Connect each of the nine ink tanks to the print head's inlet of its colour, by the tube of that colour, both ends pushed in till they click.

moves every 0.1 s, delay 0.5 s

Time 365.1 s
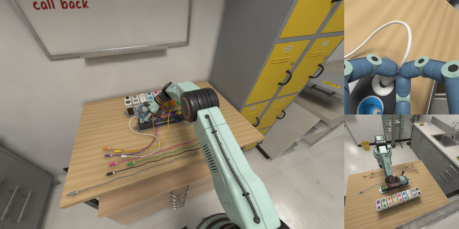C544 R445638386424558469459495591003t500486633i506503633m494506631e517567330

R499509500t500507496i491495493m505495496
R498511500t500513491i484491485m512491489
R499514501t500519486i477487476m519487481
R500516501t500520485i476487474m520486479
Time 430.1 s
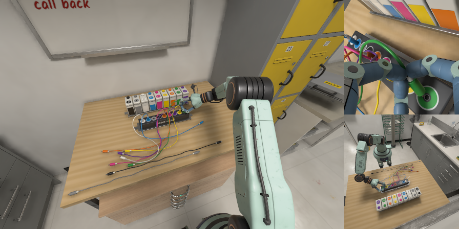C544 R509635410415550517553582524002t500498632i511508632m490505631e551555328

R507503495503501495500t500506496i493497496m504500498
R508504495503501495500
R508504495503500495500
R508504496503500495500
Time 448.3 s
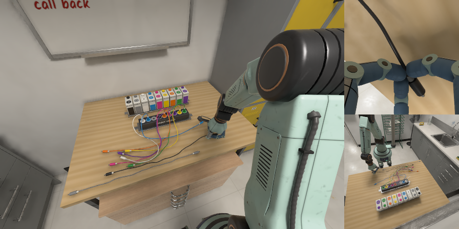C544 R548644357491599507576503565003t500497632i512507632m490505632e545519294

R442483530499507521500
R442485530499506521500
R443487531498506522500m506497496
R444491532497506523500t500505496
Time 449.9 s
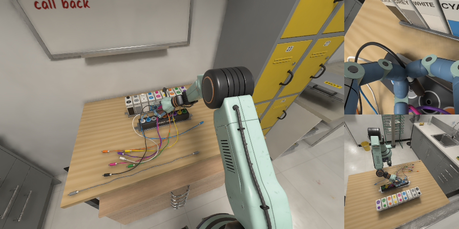C544 R466634397415550517553581524001t500498632i511507632m491505631e530546321

hold
R502501499
R504502498
R504504499t500502498
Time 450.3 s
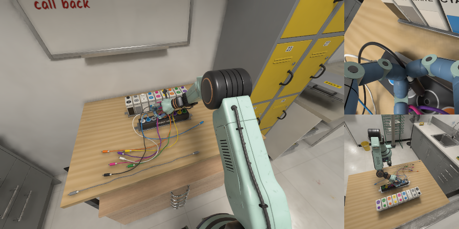C544 R466635397415550517553581524002t500498633i512507632m490505632e530546322

R503506500
R501507500
R501507499m502500499
R502505498502500498500i497498498
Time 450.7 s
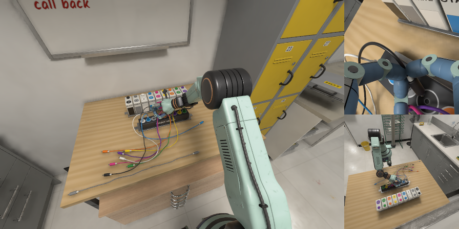C544 R466635397415550517553581524002t500498633i512507632m490505632e530546322

R505504496503500496500t500504498i496498498m503500499
R507503495503500495500m504500498
R507504495502501494500t500505497i493499497
R506504496503501494500t500506496i492500496m504499497
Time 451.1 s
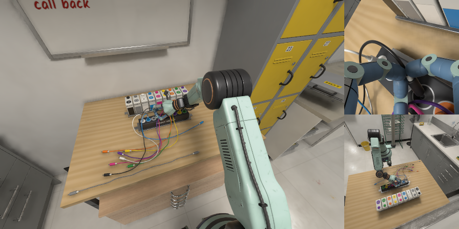C544 R468638396415550517553581524002t500497633i512507632m490505632e530547322

R506503495503500495500i490501495m505498497
R506503495503500495500
R506504496502500495500
R504504498501500497500
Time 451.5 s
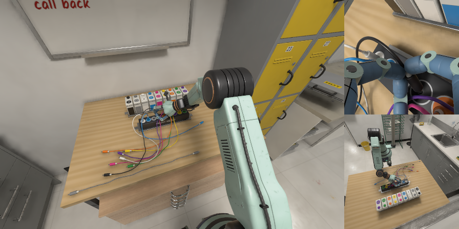C544 R469639395417553519556578527004t500496633i515504633m490504632e531545321

hold
hold
hold
R502507501499500499500
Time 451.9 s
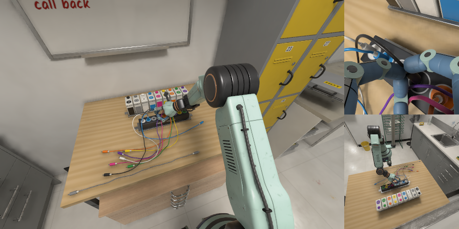C544 R471639394422558522562572531004t500496633i515503633m490504632e530542318

R503510502t500510492i484497491m510495492
R503512502t500517486i477493482m517491484
R503515501t500521481i472490476m522489478
R503518501
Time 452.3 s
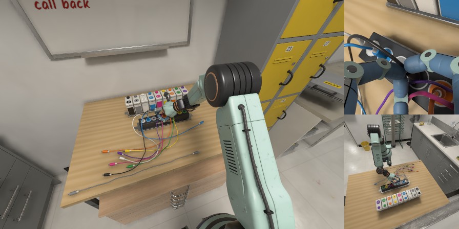C544 R472639393423560523564570532004t500496633i516503633m491504632e530541317

R504520501
R505519502
R504517502
R503509502
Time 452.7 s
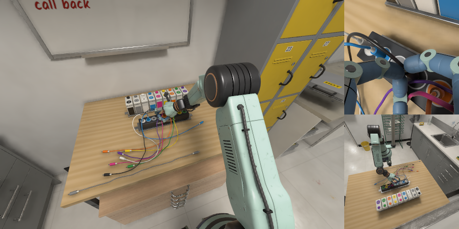C544 R472640394423560523564570532004t500495634i516503633m491503631e530541319

R502501501
R502500501
hold
hold
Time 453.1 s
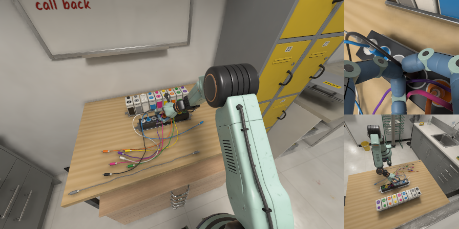C544 R472640394423559523563570533005t500493633i515500632m491501631e531542320

R503504502
R503506503
R503508503
R504511503
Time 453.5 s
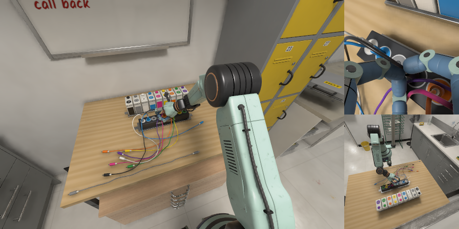C544 R473639393423560522564570532002t500496633i514503633m491502631e531541318

R504514503
R503516502
R502515503
R502517503
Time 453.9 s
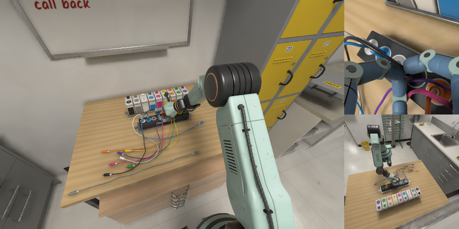C544 R473639394423560522564570532002t500496633i514503633m491502631e531541318

hold
hold
R501508502
R500500502
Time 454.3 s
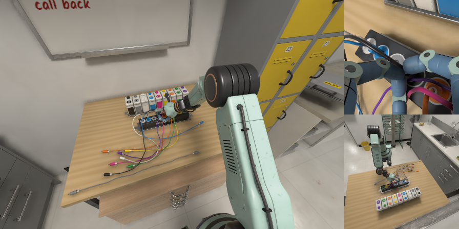C544 R473641394423560523564570532003t500496633i514502632m491501631e531542319

R500499502
hold
hold
R502500501t500519484
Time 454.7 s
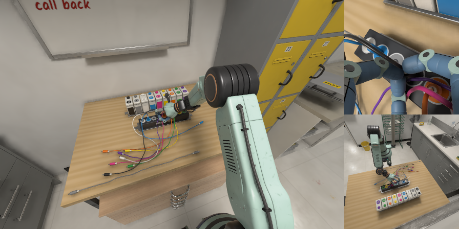C544 R473641394423559523564570532003t500494632i514501632m491500631e531542320

Rt500511489i480492484m515494485
R502499501t500493498i494500495m501502496
R502498501t500482500i505506499m490508500
R502497501500500499500t500480501i507507500m489509502
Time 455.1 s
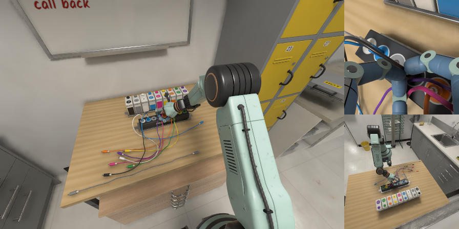C544 R473640393423560522564570531002t500497632i514504632m491502631e531541318

R502496499t500482502i508507502
R507488497501499499500t500493501i504503502
R512476496503498497500t500499500i501501501
R516460493506496492500t500503500
R518449489510493487500
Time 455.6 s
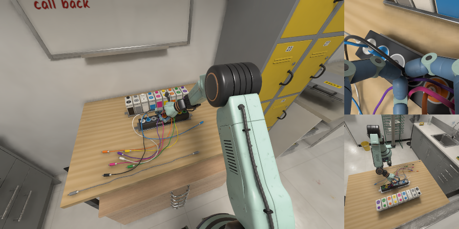C544 R473639393424560522564570531013t500486632i514507631m488506630e531541318

R521451481511491484500
R525462473509491482500
R531484465504492481500
R536504459500493480500
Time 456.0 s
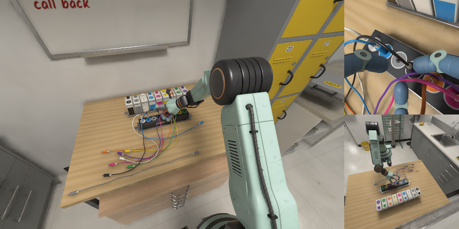C544 R477632392426563523566566535031t500475633i520512633m480511632e533537314

R538519457498494479500
R537525457496493479500
R536528458495492479500
R536531459495491480500
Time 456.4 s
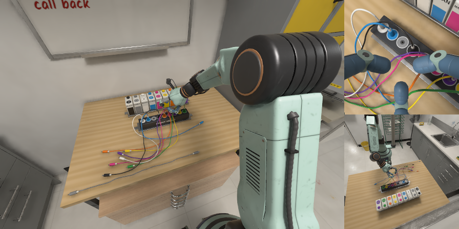C544 R488613383439576525574542552030t500477633i520512633m480511632e535521296

R535531459494490480500
R535531460494489481500
R533532462494488482500
R529530466494489484500
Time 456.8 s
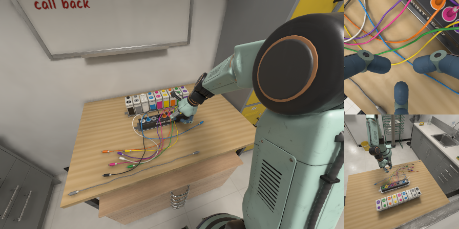C544 R505621364462591518578521559030t500477633i520512633m480511632e537514284

R521523476495493489500
R512515486497496495500
R505508493498498498500
R501503498499500499500
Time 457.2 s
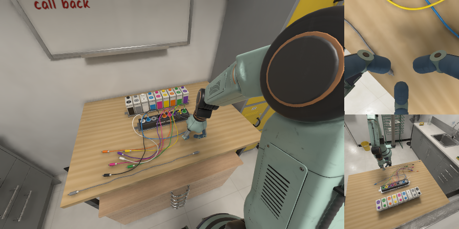C544 R521635347487599507572504570030t500477633i520512633m480511632e538513280

hold
hold
R496507499
R492515497
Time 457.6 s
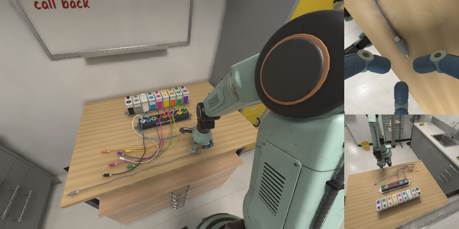C544 R529644337500600501565499576030t500477633i520512633m480511632e537514282

R489523496
R488527496500501500500
R492523497
R497517498t500506500i494497500m505498501
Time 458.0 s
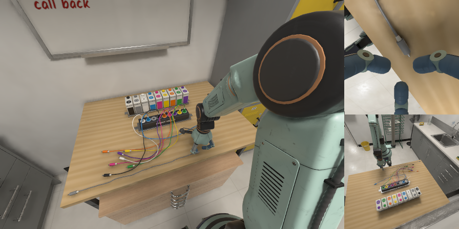C544 R529644337500600501565499576030t500477633i520512633m480511632e537514282

R499512499t500501499i498499499m501500500
R500508500t500503498i496497497m504498498
R500505500t500504500i495497500m505497500
R500504500t500503501i496498501m504498501
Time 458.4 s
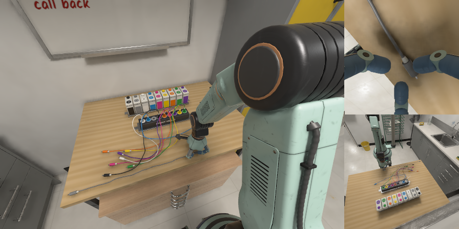C544 R524654335501600500566499575030t500477633i520512633m480511632e534517289

Rt500503501i497498501m503498501
R500501500t500504500i496498500m504498500
R500502500t500504500
Rt500504500i500501500m501500500
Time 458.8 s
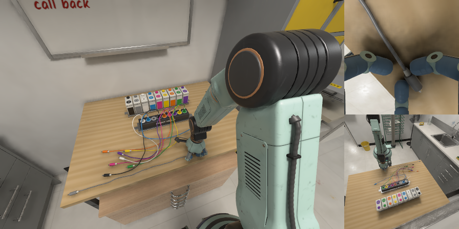C544 R524659335501600500566499575022t500481632i516509631m483510632e532520294

Rt500504500i501501500
Rt500505500m500501500
hold
Rt500505500
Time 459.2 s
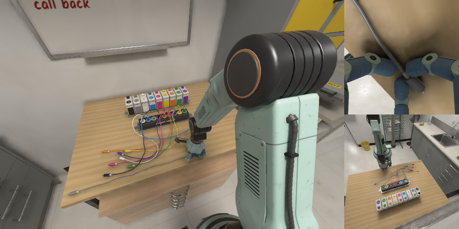C544 R524660335500600500566499575013t500486633i512507633m487507633e532521295

Rt500505500
hold
Rt500505500
Rt500505500
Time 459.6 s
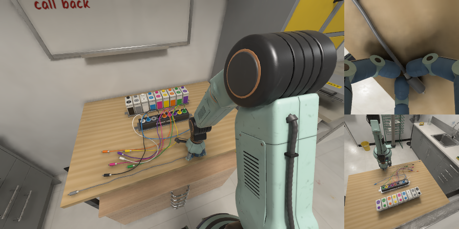C544 R524660335500600500566499575010t500491632i513507632m488508633e532521295

Rt500501500i499499500m501499500
Rt500502498i496497498m504497498
Rt500504497i493495496m507495496
Rt500505496i492495495m508495495
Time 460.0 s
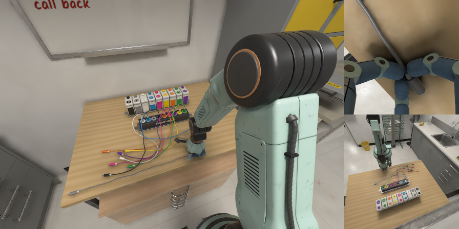C544 R524660335500600500566499575008t500495633i513508632m487508633e532521295

hold
Ri493495496
hold
hold
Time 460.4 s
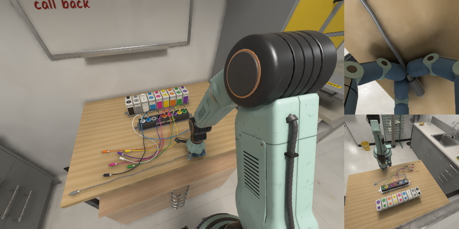C544 R524660335500600501566499575005t500497632i513508632m489506632e532521295

hold
R497489503500501501500
R492477507501503503500
R485464513503508507500t500503498i496496497m503499498
R479455519504512511500t500502499i497498498m502500499
R472457526503513514500i497497498
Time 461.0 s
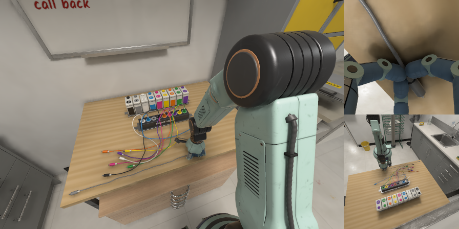C544 R524660335500600501566499575001t500498632i511507632m491505631e532521295

R466465532502513516500i496497498m503499499
R461472537501512518500t500503498i495496497m504498498
R459477539500511519500t500504497i494496496m505498497
R458480539499510520500t500505497
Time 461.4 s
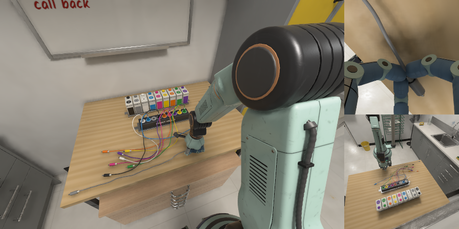C544 R520651339495600503570501571001t500498632i511507632m491505631e534517288

R458480540499509521500i493495495m506497496
R458482540499509522500
R458485540498508522500
R458488542498507522500
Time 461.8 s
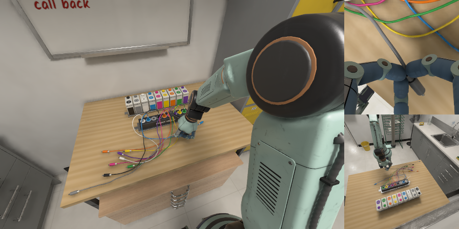C544 R505634352474596509581517556002t500497632i511507632m490505632e535515284

R458492543498507523500
R460501541498507523500
R463511536497506521500
R474527524495506518500
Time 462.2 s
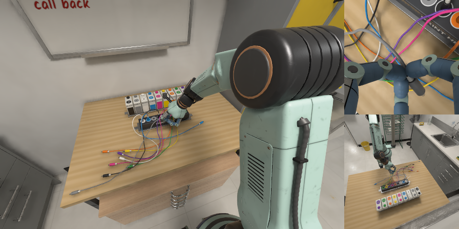C544 R486625369448584513579542544001t500498632i511508632m491505631e533520293

R487539510494505513500
R496534502496503507500
R499522499i494495496m505498497
R500511498t500503499i496497498m503499499
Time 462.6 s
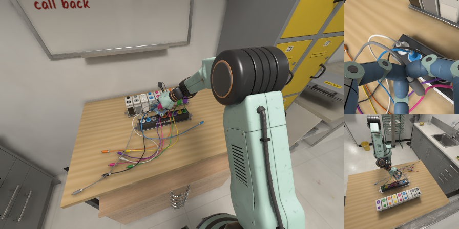C544 R467620387425564516565568534001t500498632i511508632m491505631e530531307

Rt500502499i497497498m502499499
hold
Ri496497498
Rm503499498
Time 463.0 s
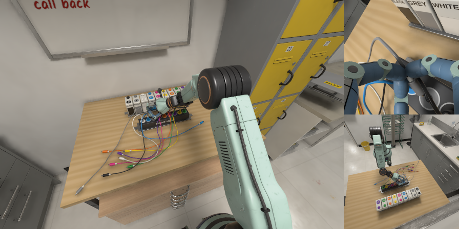C544 R459633394415549517552582525001t500498632i511507632m491505631e527544319

hold
Rt500503498
hold
hold
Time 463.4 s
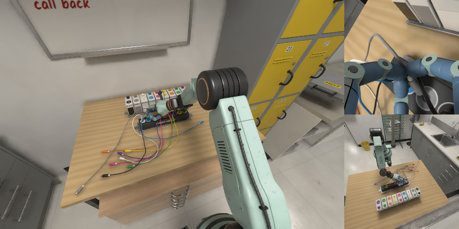C544 R459635393415549517552582525002t500498633i511508633m490505632e526545320

hold
hold
hold
R501501500
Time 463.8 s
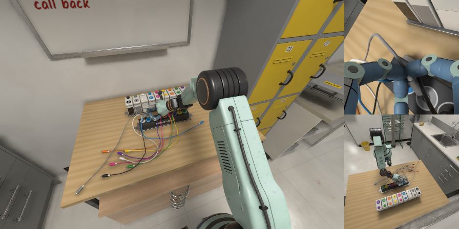C544 R459635393415549517552582525002t500498633i511507633m490505632e526545320

R502502499
hold
hold
hold
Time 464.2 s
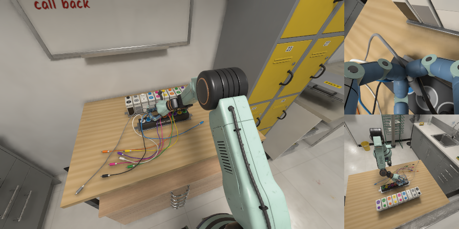C544 R459635393415549517552582525002t500498633i511507633m490505632e526545320

R500503501
R500506501
R500508500
R500507500t500502498
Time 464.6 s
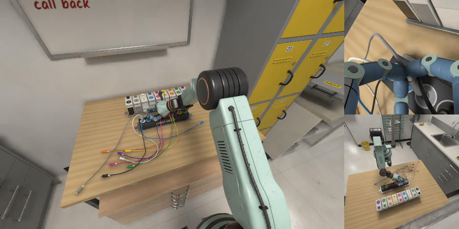C544 R459636393415549517552582525002t500498633i511507633m490505632e527545320

R502506498501500498500t500503498
R505505497502500496500
R506504496503500495500t500505497i494498497m504500498
R507503495503500495500i492498496
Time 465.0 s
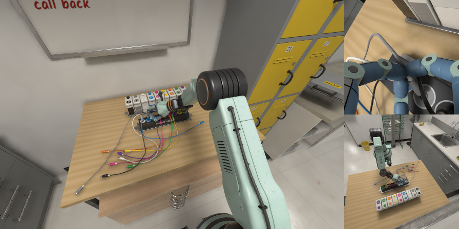C544 R459637393415549517552582525002t500498633i511507633m490505632e526546321

R507503495503500494500t500506496i491499495m505499497
R507503496502500494500
R507503496502500495500
R506504496503501495500i489501495m505498497
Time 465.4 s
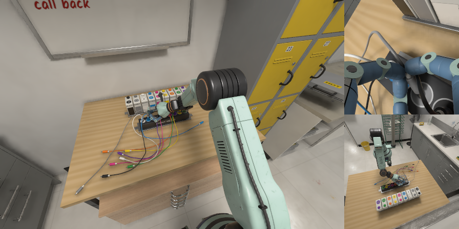C544 R460638393416551518555579526004t500496634i514505634m490504632e526546320

R504504497
R503504499
hold
hold
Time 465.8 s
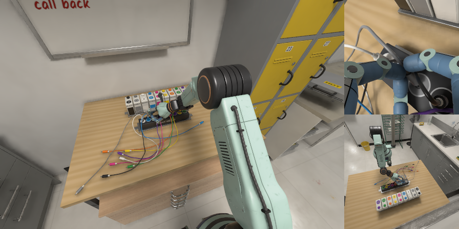C544 R462639391421557521561574530004t500497633i516502634m490504632e526542318

hold
hold
R503506501499500499500
R504509501t500510492i483498490m511495492
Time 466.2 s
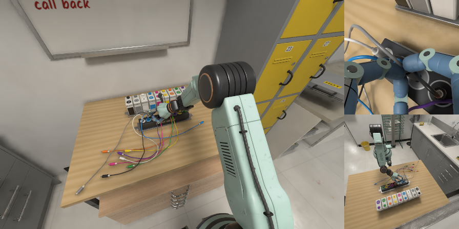C544 R464639391423560523564570532004t500496634i516501633m491504632e527540316

R504512501499500499500t500517486i476494482m518491484
R503515501t500521481i471492476m522489478
R503517501
R503519502
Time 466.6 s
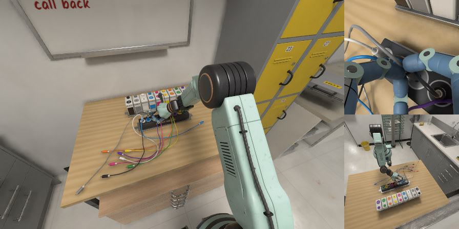C544 R464639391423560523564570532004t500496634i516501633m491504632e527540316

R504520503498500499500
Ri472494478
hold
R502515502
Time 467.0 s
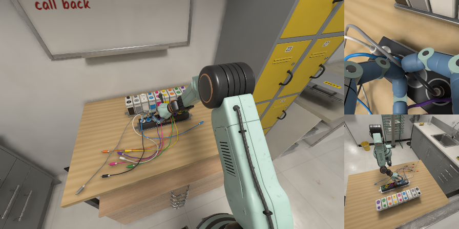C544 R464640391423560523564570532004t500495634i516499632m491503631e526541317

R501507502
R499499502
R499498502
hold
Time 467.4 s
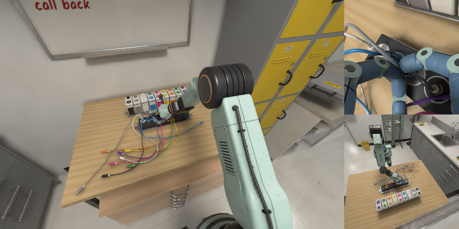C544 R465641391423559522563570532004t500494633i515498631m491502631e526542319

R500500502m523489477
hold
hold
hold
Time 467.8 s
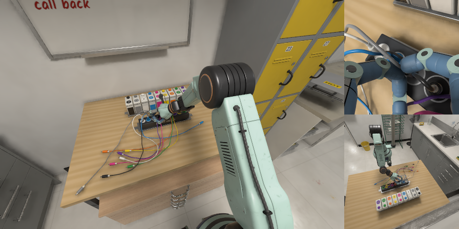C544 R465640390423560522564570532002t500497633i514500631m491503631e527541317

hold
hold
hold
R501501501t500517484i475491480m521489479
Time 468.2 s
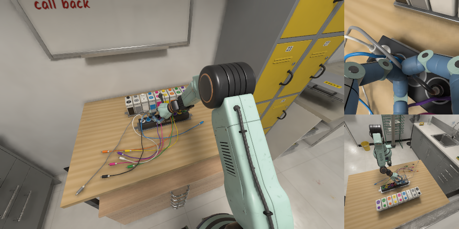C544 R465640390423561522564570531000t500498632i513501631m492504632e527541317

R501500501t500507491i483496488m513494487
R502499501t500489499i497504498m498502497
R502498501t500480501i506510502m489508501
R502496501t500478502i507512502
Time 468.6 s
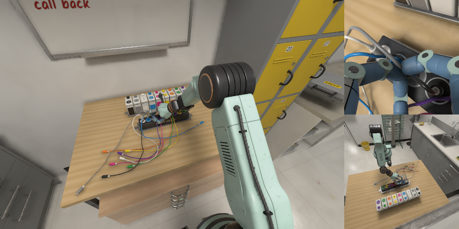C544 R465640390423561522564570531000t500498632i513501631m492504632e527541317

R502496499t500482501i508510502
R504492498502499499500t500495499i506506500
R506486497504497498500t500501499i504504500
R508476495509492497500
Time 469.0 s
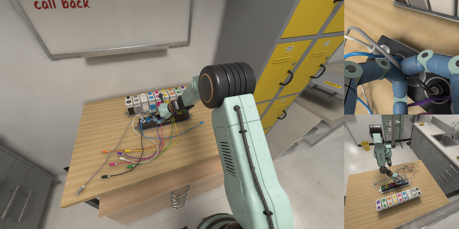C544 R465640390424561522564570531004t500493631i514502631m491504629e527541316

R508467492515486495500i500501500
R503460488521479492500t500501500i499499499
R496458484525473490500i497497500
R487465478527469490500
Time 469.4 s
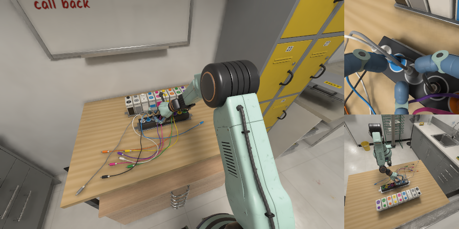C544 R466636390424561522565569534033t500474632i522514633m481511632e528539315

R479475473526466490500
R473486468524464490500
R470495465522463490500i499499500
R469503463521462491500
